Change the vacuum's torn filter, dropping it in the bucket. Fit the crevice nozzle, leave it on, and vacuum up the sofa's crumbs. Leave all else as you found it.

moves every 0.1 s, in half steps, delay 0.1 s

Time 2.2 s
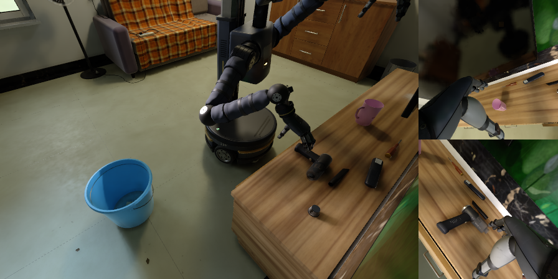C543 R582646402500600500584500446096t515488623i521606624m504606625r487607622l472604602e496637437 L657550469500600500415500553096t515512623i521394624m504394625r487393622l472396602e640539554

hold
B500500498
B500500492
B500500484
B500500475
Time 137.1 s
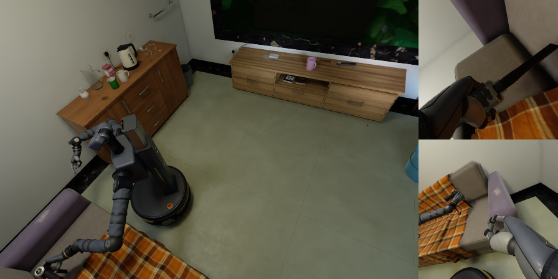C551 R205816469567549444430517431000t532578595i528610621m505540564r490537559l478537555e238808575 L209835288480509402597513481015t516472622i521437625m505447624r488442622l472429609e320806325

L507496543502508496500
L497498558503512494500
L495498558505514495500
L493498556505514495500
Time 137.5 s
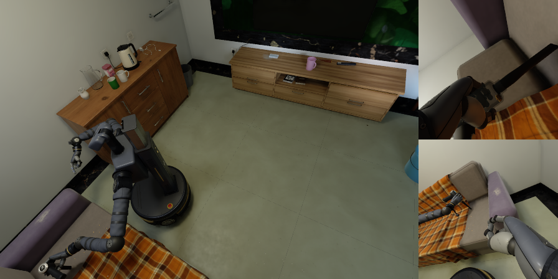C551 R205816469567549444430517431000t532578595i528610621m505540564r490537559l478537555e238808575 L211835297474511404596511475015t516472622i521437625m505447624r488442622l472429609e322805325

L493498554502512496500
L510498550502510496500
L527498542505508495500
L521498523
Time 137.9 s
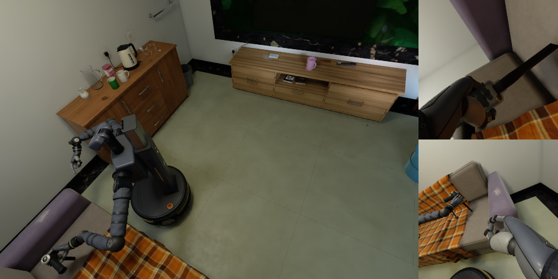C551 R204816469567549444430517431000t532578595i528610621m505540564r490537559l478537555e238808575 L211835308466515407594509467015t516472622i521437625m505447624r488442622l472429609e325803324

L507498507500502498500
hold
hold
L516498516502504496500
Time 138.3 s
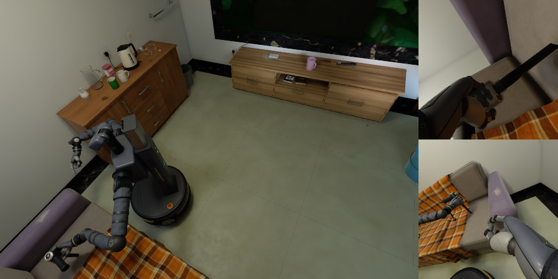C551 R205816469567549444430517431000t532578595i528610621m505540564r490537559l478537555e238808575 L213835310465516408593508465015t516472622i521437625m505447624r488442622l472429609e326802324

L530498536505508495500
L520498547504512497500
L499500552502514496500
L487500555502514496500
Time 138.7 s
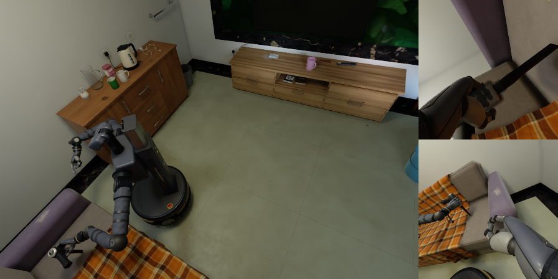C551 R205816469567549444430517431000t532578595i528610621m505540564r490537559l478537555e238808574 L217836318458519411591507459015t516472622i521437625m505447624r488442622l472429609e329800324

L485498555502514498500
L487498555500514498500
L489500555502516496500
L497500556505518493500e496490498
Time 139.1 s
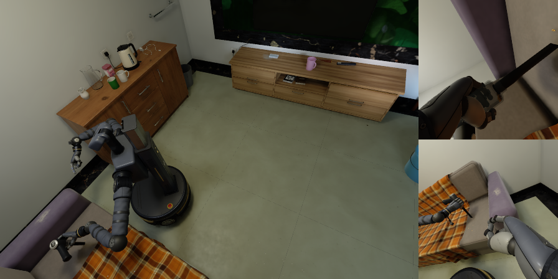C551 R205816469567549444430517431000t532578595i528610621m505540564r490537559l478537555e238808575 L213836331449521416586506449015t516472622i521437625m505447624r488442622l472429609e327802324

L507500555505518491500t499479495i500512497m500502500
L513502554505518489500
L513504556507520489500
L509504556507522489500
